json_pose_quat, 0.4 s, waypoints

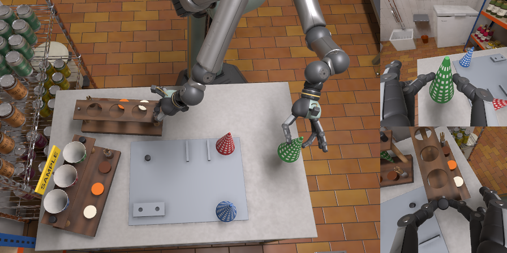R 339 -510 183, -40 -39 -83, -70 72 0, 18, tips 0 -19 144, 23 77 145, 0 16 146, -23 78 145. L 710 -166 262, 61 -58 -54, -69 -73 1, 32, tips 0 26 145, 23 -87 141, 0 -24 147, -23 -86 140. Base. Camera 849 -660 1255, -34 19 -92, 49 87 1
{"right": {"position": [0.339, -0.510, 0.183], "rotation": [0.274, 0.360, -0.885, 0.111], "gripper": 0.018, "thumb": [0.000, -0.019, 0.144], "index": [0.023, 0.077, 0.145], "middle": [0.000, 0.016, 0.146], "ring": [-0.023, 0.078, 0.145]}, "left": {"position": [0.710, -0.166, 0.262], "rotation": [0.179, 0.816, -0.322, 0.446], "gripper": 0.032, "thumb": [0.000, 0.026, 0.145], "index": [0.023, -0.087, 0.141], "middle": [0.000, -0.024, 0.147], "ring": [-0.023, -0.086, 0.140]}, "base": [0.000, 0.000, 0.000]}

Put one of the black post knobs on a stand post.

{"right": {"position": [0.328, -0.520, 0.177], "gripper": 0.003, "thumb": [0.000, -0.007, 0.140], "index": [0.023, 0.078, 0.145], "middle": [0.000, -0.002, 0.138]}, "left": {"gripper": 0.017, "thumb": [0.000, 0.021, 0.144], "middle": [0.000, -0.016, 0.145], "ring": [-0.023, -0.087, 0.140]}, "base": [0.000, 0.000, 0.001]}
